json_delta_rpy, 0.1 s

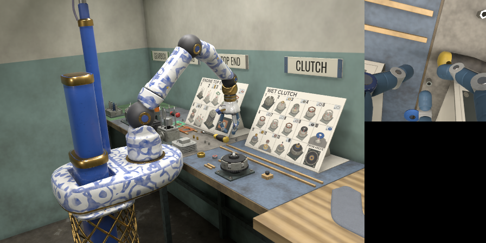R 552 65 69, 0 0 -100, 30 95 0, 34, tips 0 -25 147, 22 13 147, -22 13 147. Base. Camera -453 -1221 580, 48 84 -27, 86 -51 -8

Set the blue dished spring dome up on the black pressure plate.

{"arm": {"position": {"x": 5.1, "y": 0.2, "z": -1.5}}}
